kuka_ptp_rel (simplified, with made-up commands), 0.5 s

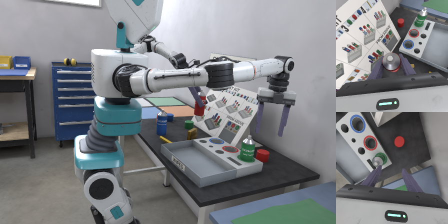R joints 107 45 -102 60 -80 96 -45, 566 -391 172, 0 0 -100, 86 -51 -1, 75. L joints 118 34 -111 117 -96 45 43, 484 2 183, 42 -45 -79, -73 -68 0, 51. Torso joints 358. Base. Camera -149 -1114 489, 35 89 -28, 94 -35 8

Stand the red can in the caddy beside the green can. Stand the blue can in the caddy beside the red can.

R: PTP_REL {A1 -1.34, A2 -4.65, A3 -0.73, A4 -11.32, A5 0.24, A6 0.09, A7 11.92}
L: PTP_REL {A1 -4.50, A2 -16.36, A3 3.30, A4 -13.74, A5 2.78, A6 -1.47, A7 -3.34}
L: GRIP(45.5)
